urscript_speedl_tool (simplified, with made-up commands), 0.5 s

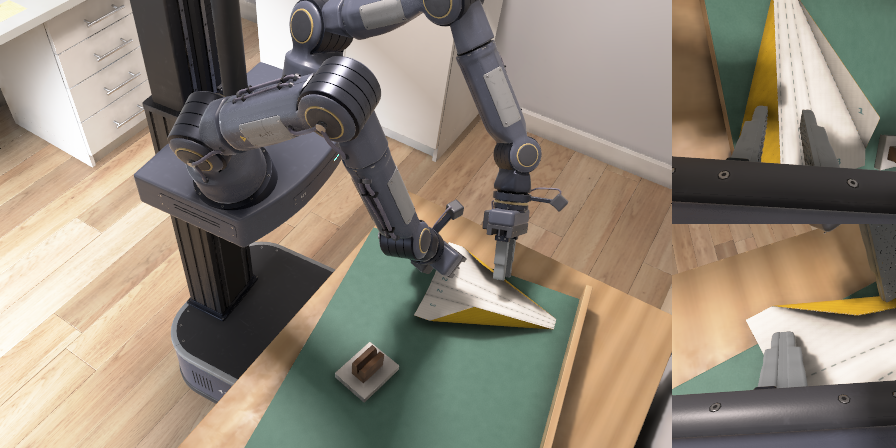R 243 1008 844, 52 74 44, 65 0 -76, 0. L 329 984 788, -8 77 -63, -51 -57 -64, 30. Base. Camera 1039, 1 74 68, 100 -1 0

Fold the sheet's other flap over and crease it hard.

right: speedl(in_tool([0.000, 0.000, 0.000, 0.00, 0.00, 0.00]), a=5)
right: rq_move(255)
left: speedl(in_tool([0.082, -0.012, 0.071, 0.00, 0.00, 0.00]), a=5)
left: rq_move(185)
set_base([0.000, 0.000, 0.000])
